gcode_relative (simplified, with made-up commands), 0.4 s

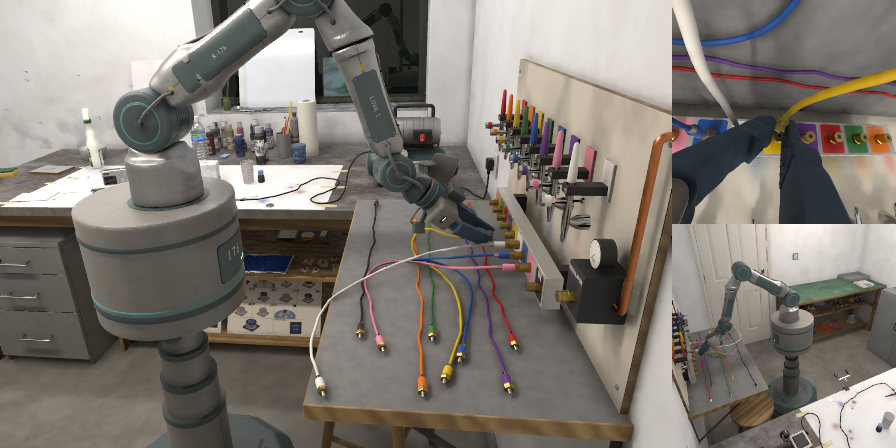R 719 34 930, 78 16 -60, -2 97 24, 12. Base. Camera 545 -966 1363, -14 91 -38, 99 13 -4

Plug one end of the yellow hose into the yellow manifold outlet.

G91 G1 X0.4 Y1.2 Z-0.3 A0.0 B0.0 C0.0 S8.7
